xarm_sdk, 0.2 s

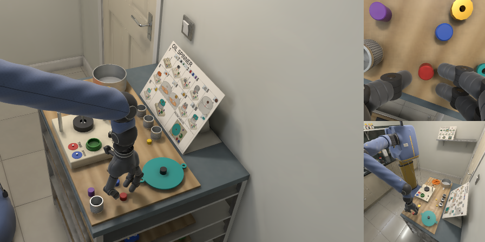R 841 -463 63, -1 0 -100, 77 64 -1, 34, tips 0 -29 177, 15 28 178, -15 27 178. Base. Camera 807 -1327 1141, 17 74 -65, 98 -14 11
arm.set_servo_cartesian([841.1, -463.4, 62.6, -179.7, -0.3, 129.8])
arm.set_gripper_position(188)
arm.move_thumb(0.0, -28.8, 176.8)
arm.move_index(15.2, 27.6, 178.2)
arm.move_middle(-15.2, 27.3, 177.9)
base.move(0.0, 0.0, 0.0)

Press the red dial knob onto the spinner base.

arm.set_servo_cartesian([841.7, -463.3, 43.2, -179.8, -0.3, 129.8])
arm.set_gripper_position(189)
arm.move_thumb(0.0, -28.9, 176.7)
arm.move_index(15.2, 27.7, 178.1)
arm.move_middle(-15.2, 27.4, 177.8)
base.move(0.0, 0.2, 0.0)
